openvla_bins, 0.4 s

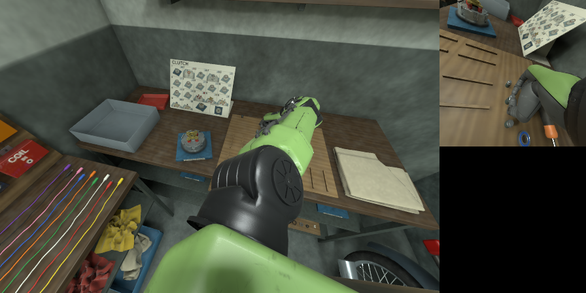R 269 -92 856, -5 70 71, -82 -44 37, 2, tips 16 34 106, 18 56 108, 7 45 62, -10 43 56. Base. Head -66 52. Camera 655, 0 -61 -79

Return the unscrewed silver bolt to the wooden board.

127 129 129 128 128 128 1 128 128 128 128 128 128 128 128 128 128 128 128 128 128 128 128 128
